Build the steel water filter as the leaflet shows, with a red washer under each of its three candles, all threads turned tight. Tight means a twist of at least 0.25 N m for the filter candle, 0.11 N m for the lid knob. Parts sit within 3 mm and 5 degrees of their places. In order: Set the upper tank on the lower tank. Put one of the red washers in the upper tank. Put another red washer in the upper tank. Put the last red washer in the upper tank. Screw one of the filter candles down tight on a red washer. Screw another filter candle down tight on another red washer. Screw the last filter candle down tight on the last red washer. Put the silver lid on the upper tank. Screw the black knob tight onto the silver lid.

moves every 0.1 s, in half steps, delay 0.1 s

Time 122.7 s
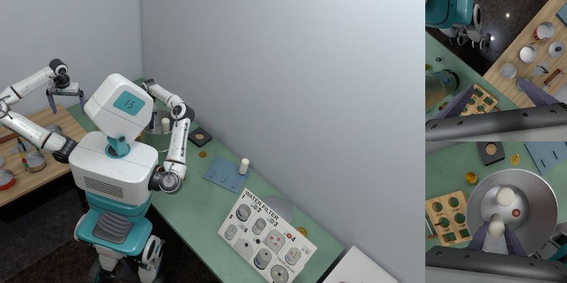C545 R454829593500600500524500403044e498750534 L358797570500600500400500496128e309750517

R502502501498594499512e478484493
R502502501498558499500
R500502500498520499500
hold
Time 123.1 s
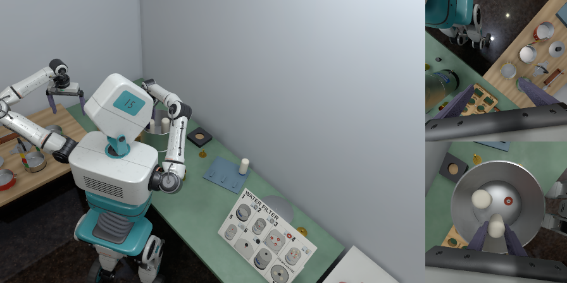C545 R454829593500600500462500408044e495747532 L358797570500600500400500496128e309750517

hold
hold
R500500500500494500500
R500500500500458500500
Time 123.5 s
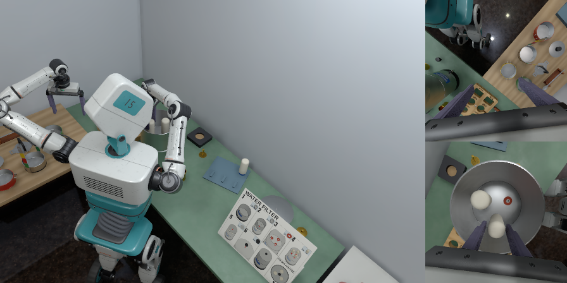C545 R454829593500600500461500408056e494747532 L358797570500600500400500496128e309750517

R500498500500420500500
R500498500500402500500
R503500500500400500500
R500502500500400500500
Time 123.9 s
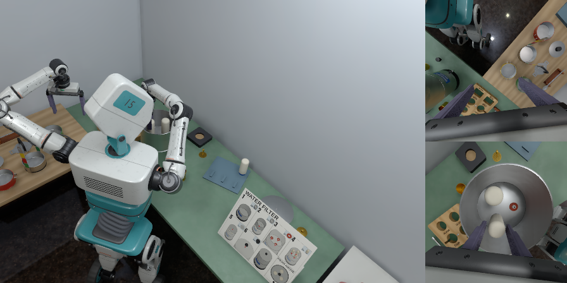C545 R454829593500600500509500400056e497749533 L358797570500600500400500496128e309750517

R500500500500398500500
R500500500500398500500
R500500500500400500500
R500500500500400500500
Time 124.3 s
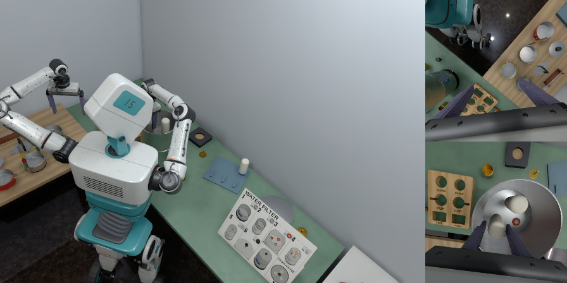C545 R454829593501600500576500435056e500753535 L358797570500600500400500496128e309750517

R500500500499400502500
R500500500499400502500e505510504
R500500500500400500500
R500500500500398500500
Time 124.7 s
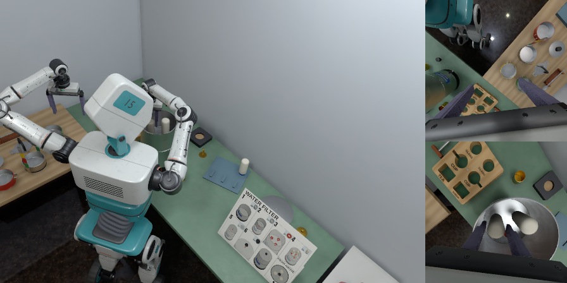C545 R454829593500600500600500505056e502756536 L358797570500600500400500496128e309750517

R500500500500398500500
R500500500500400500500
R500500500500400500500
R500502500500400500500
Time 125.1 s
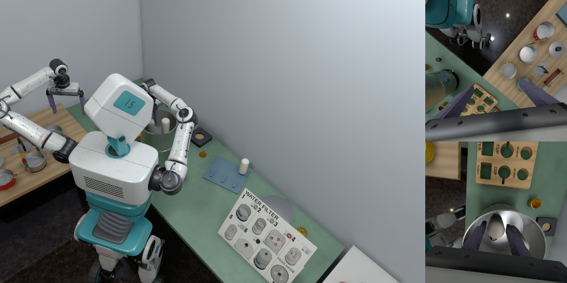C545 R454829593500600500569500572056e503759537 L358797570500600500400500496128e309750517

R500500500500400500500
R500500500500398500500
R500500500499398502500
R500500500499400502500e500506503
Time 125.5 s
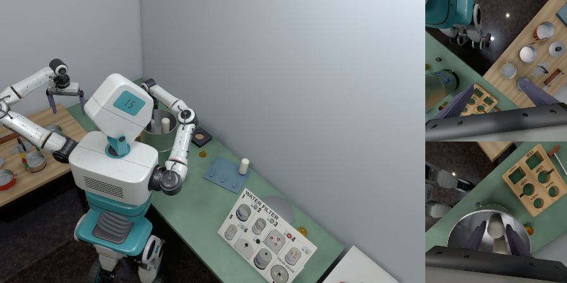C545 R454829593500600500500500600056e504762538 L358797570500600500400500496128e309750517

R500500500500400500500
R500500500501400498500
R500502500500406500500
R500500500500440500500
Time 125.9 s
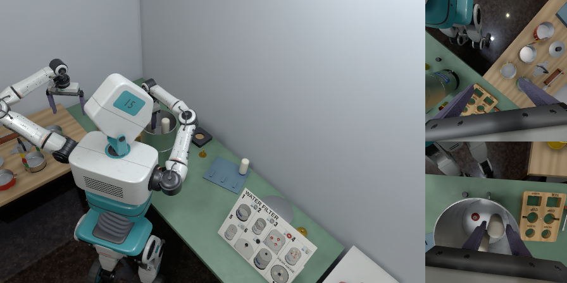C545 R454829593500600500431500572056e505764538 L358797570500600500400500496128e309750517

R500500500
hold
R500500500500500500481
R500500500
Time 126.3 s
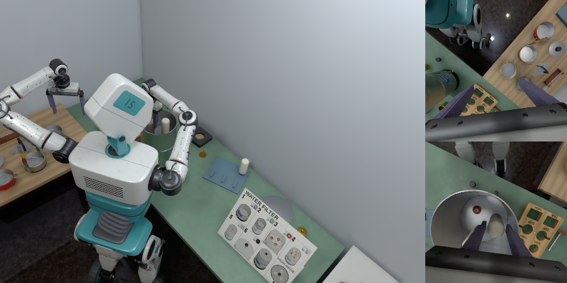C545 R454829593500600500414500551056e505765538 L358797570500600500400500496128e309750517

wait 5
R499500502500500500492
hold
hold
R499500502500544500500
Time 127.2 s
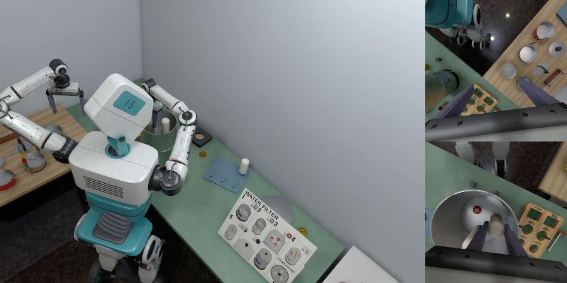C545 R454829593500600500414500552044e505765538 L358797570500600500400500496128e309750517

R499502502500588500500
R499502502500606500500
R499502502500606500500
R499504502500606500500e495484496
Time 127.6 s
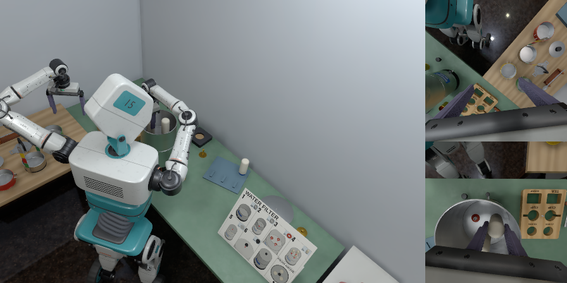C545 R454829593500600500451500587044e505764538 L358797570500600500400500496128e309750517

R499504502500606500500
R499504502500606500500
R499506502500606500500
R499506502500606500500
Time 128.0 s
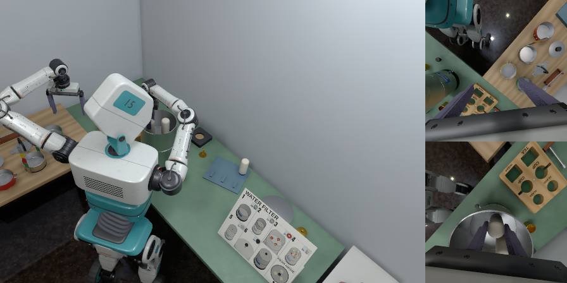C545 R454829593500600500528500596044e504761537 L358797570500600500400500496128e309750517

R499508502500606500500
R499508502500606500500
R499508502500606500500
R499510502500604500500e489484494
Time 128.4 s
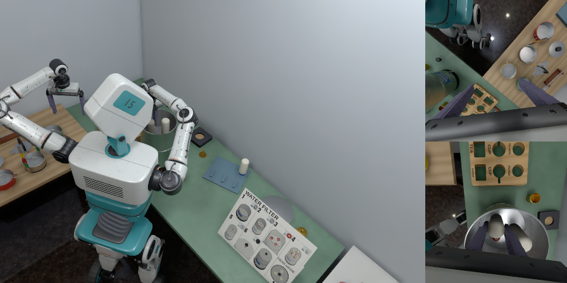C545 R454829593500600500588500547044e503758537 L358797570500600500400500496128e309750517

R499510502500604500500
R499510502500606500500
R499512502500606500500
R499512502500606500500
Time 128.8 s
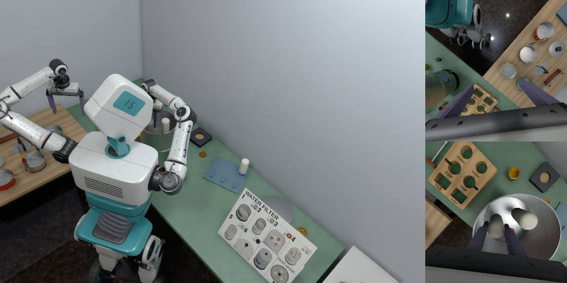C545 R454829593500600500595500470044e501755535 L358797570500600500400500496128e309750517

R499512502498606499500
R499514502498606499500
R499514502498598499500
R500516500498566499500
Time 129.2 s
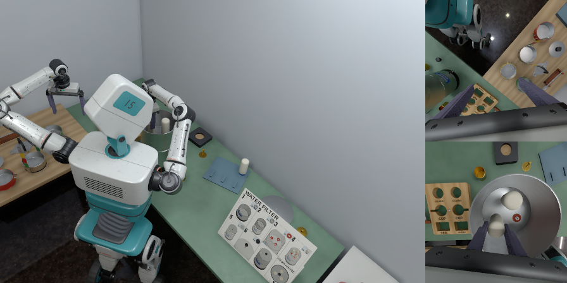C545 R454829593500600500545500411044e499752534 L358796569500600500400500496128e309750517

R500518500498530499500
R500518500498514499500
R500518500498512499500
R500518500498510499500
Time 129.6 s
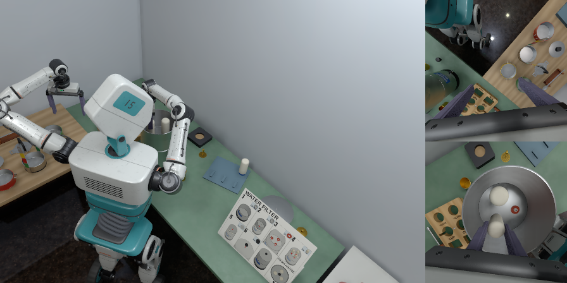C545 R454829593500600500514500401044e498750534 L358796569500600500400500496128e309750517

R500518500498510499500
R500518500498510499500
R500518500498512499500
R500518500498512499500
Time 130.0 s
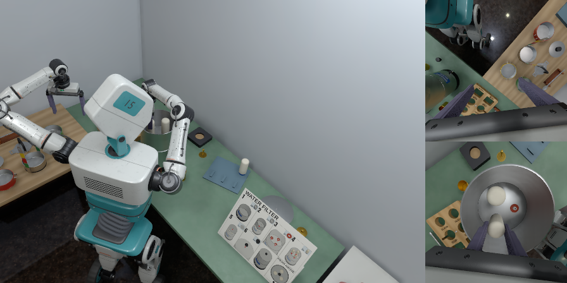C545 R454829593500600500507500400044e498750534 L358796569500600500400500496128e309750517

R500518500498512499500e493498499
hold
hold
hold
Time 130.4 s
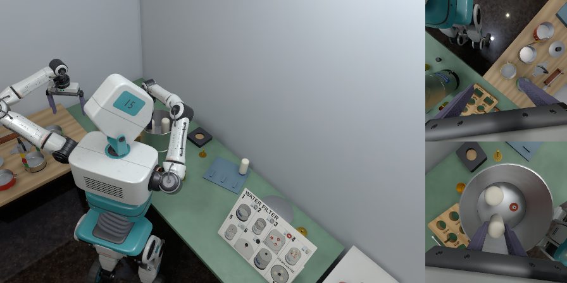C545 R454829593500600500501500400044e497749533 L358796569500600500400500496128e309750517

R500502503500500500500
hold
hold
hold
R500500500
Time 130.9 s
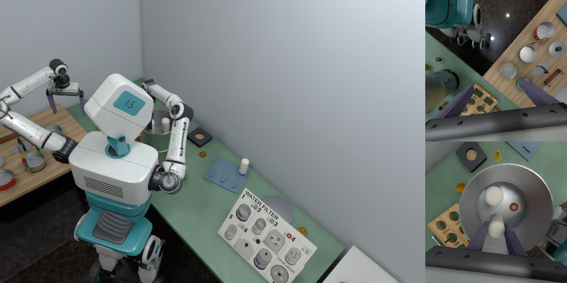C545 R454829593500600500501500400044e497749533 L358796570500600500400500496128e309750517

hold
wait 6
R500500500500500500512
hold
hold
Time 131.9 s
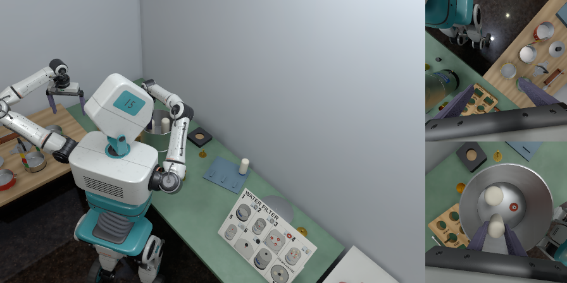C545 R454829593500600500501500400044e497749533 L358797570500600500400500496128e309750517

hold
hold
R500492500497502500500
R500478500497504500500
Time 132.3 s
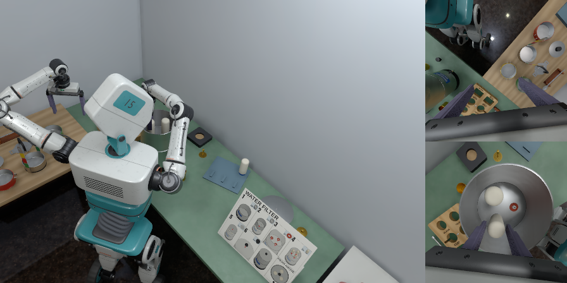C545 R454829593500600500501500400056e497749533 L358797570500600500400500496128e309750517

R499450502500502500500
R500426500
R510422497500498500500
R524434496500496500500
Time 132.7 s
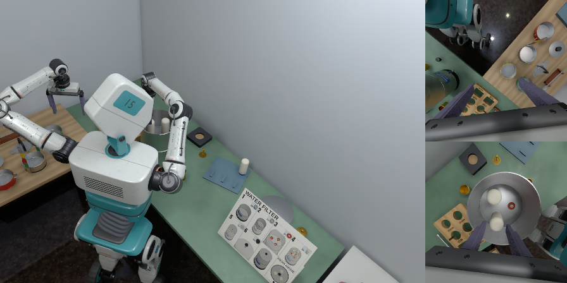C545 R454817593500600500500500400056e496746531 L358797570500600500400500496128e309750517

R552450492500488500500
R581464487500478500500
R602480484500464500500
R613494482500452500500
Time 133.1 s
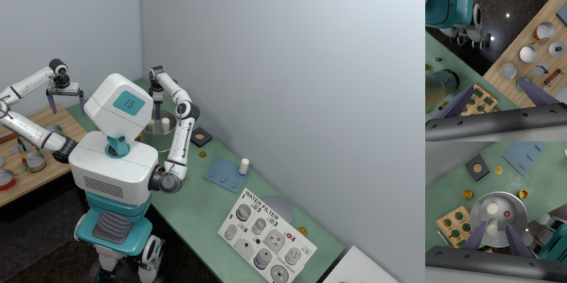C545 R467807591500600500512500401056e503741527 L358797570500600500400500496128e309750517

R619508482498446499500
R619516482498444499500
R617522480498442499500e581516465
R616524479500442500503e575518463
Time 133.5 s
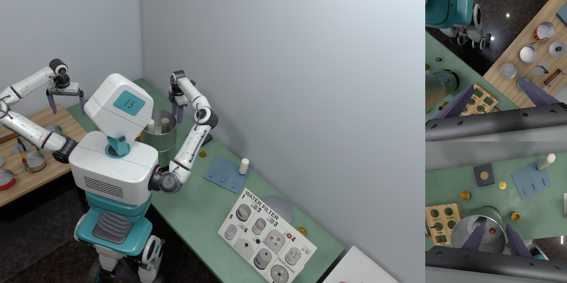C545 R493809587500600500551500414056e523742520 L358797570500600500400500496128e309750517

R614528481500442500500
R616532482498442499504
R613534482498442499500
R613534482500444500500
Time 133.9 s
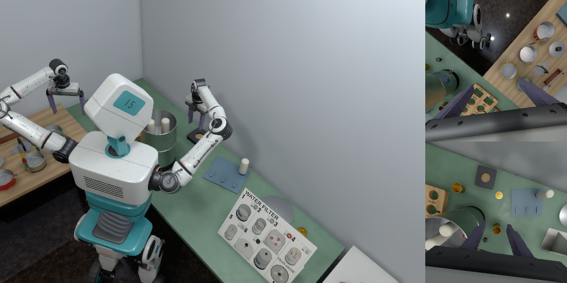C545 R519815583500600500583500444060e539748512 L358797570500600500400500496128e309750517

R613536482501442498500
R613538482501442498500
R612540481500442500500e534530473
R612542481500442500500
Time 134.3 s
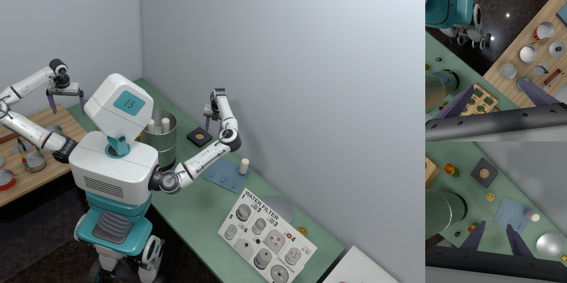C545 R543823579500600500599500484060e551756505 L358797570500600500400500496128e309750517

R610542483501442498500
R609546484501442498500
R609548484500444497500
R608550483500450497500
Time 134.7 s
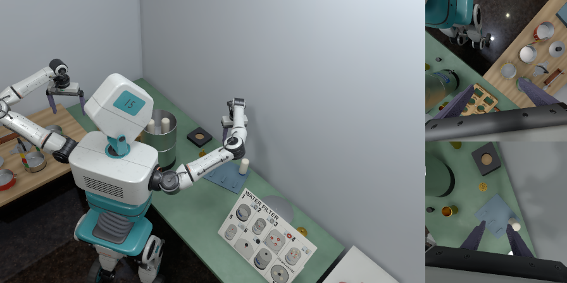C545 R568833575499600500596501527060e556764500 L358797570500600500400500496128e309750517

R596548484500460500500
R584546487501472498500
R563542491501484498500
R542540495
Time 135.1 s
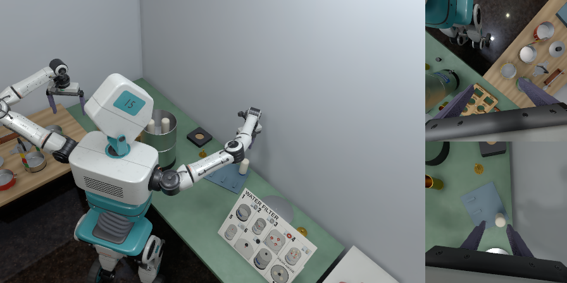C545 R588844571499600500586500551060e558772502 L358797570500600500400500496128e309750517

R521544499500498497500
R507550501
R500548500
R500538500
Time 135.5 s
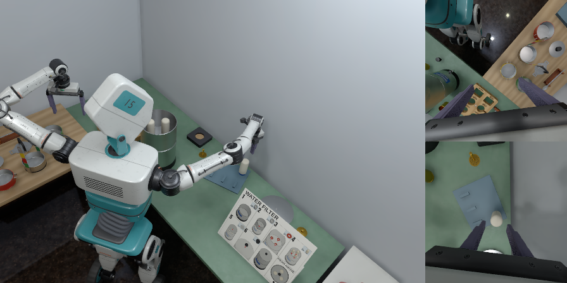C545 R592854571500600500585500552060e557778505 L358797570500600500400500496128e309750517

R500522500
hold
hold
hold
R500508500500492500500
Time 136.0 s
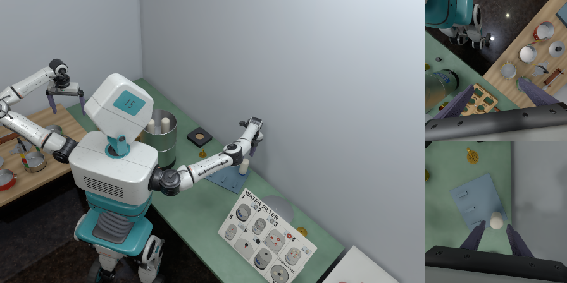C545 R592858571501600500585500552060e558780505 L358797570500600500400500496128e309750517

R502516501500482500500
R502520501500474500500
R502520501500472503500
R503518500502474501500
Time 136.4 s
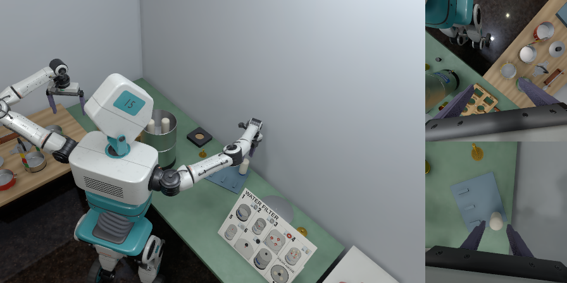C545 R592861571500600500578500562060e557782505 L358797570500600500400500496128e309750517

R500520500500480500500
R500530500500490500500
R500540500
R500538500500500500500
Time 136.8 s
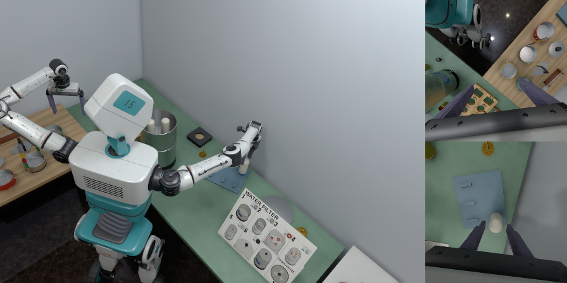C545 R592866571500600500568500573060e557785506 L358797570500600500400500496128e309750517

R499528502
R499514502
hold
hold
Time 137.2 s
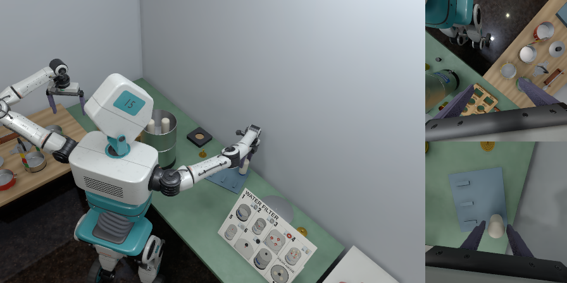C545 R592872571500600500568500573060e556788507 L358797570500600500400500496128e309750517

R501500498500500500477
hold
hold
hold
hold
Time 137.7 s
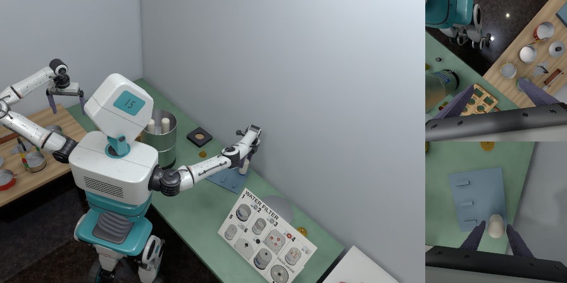C545 R592872571500600500568500573052e556788507 L358797570500600500400500496128e309750517

hold
hold
R500500500500500500492
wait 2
R500482500
R496460502500498500500e505470494 Le502500501
R480434502500494500500
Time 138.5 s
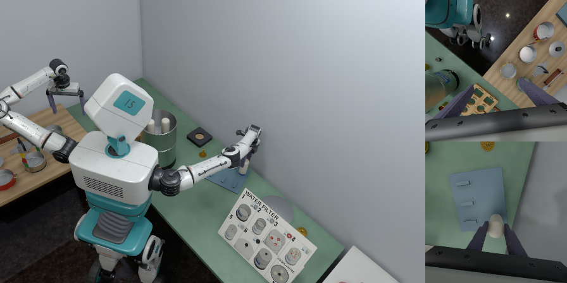C545 R592871571499600500568500573044e556787507 L358797570500600500400500496128e309750517

R460416502500488500500
R442406503500474500500
R426404503500458500500
R418406504499444502500
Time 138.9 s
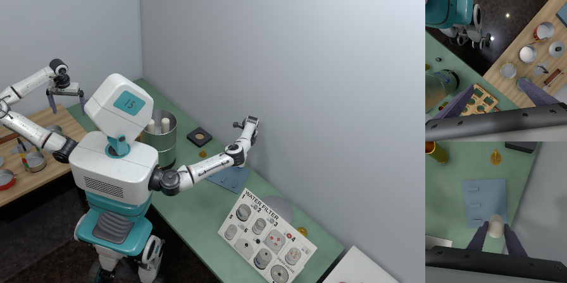C545 R584854572500600501560499580044e559776501 L358797570500600500400500496128e309750517

R415408504499434502500
R412412505499430502500
R409414505499430502500
R407416505499430502500e484460508
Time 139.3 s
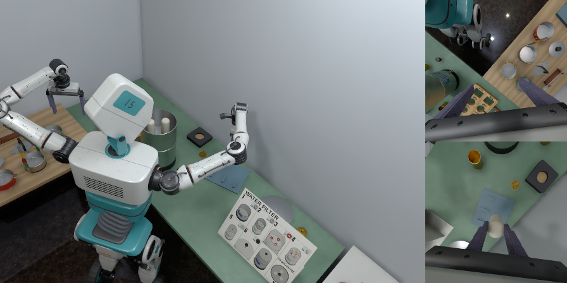C545 R566834572500600500517500599044e559767497 L358797570500600500400500496128e309750517

R405418507500430500500e480460512
R404422506500430500500e476462517
R402424505499430502500e473464522
R401426506499430502500e469466524
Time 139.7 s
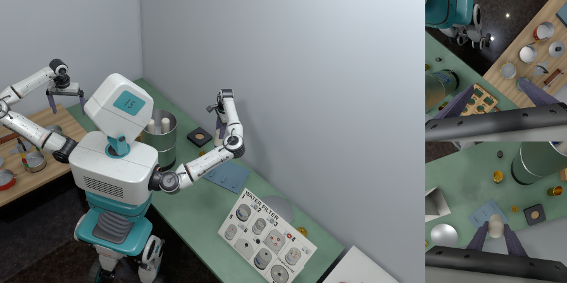C545 R546816574500600500464500593044e555759500 L358797570500600500400500496128e309750517

R398430506500430500500
R395434507500430500500
R394436506500430500500
R391442506499430502500
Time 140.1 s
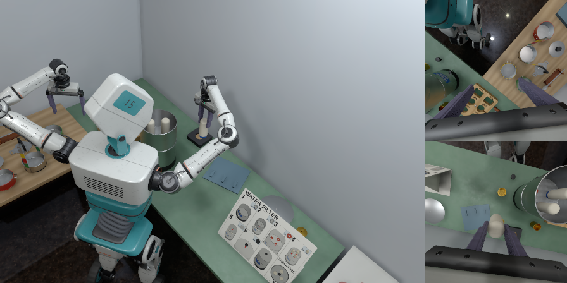C545 R523801575500600500421500562044e547751506 L358797570500600500400500496128e309750517

R388448506499430502500e442470538
R384458508502430501500e439472539
R383470507502432501500e436480539
R385492507500434500500
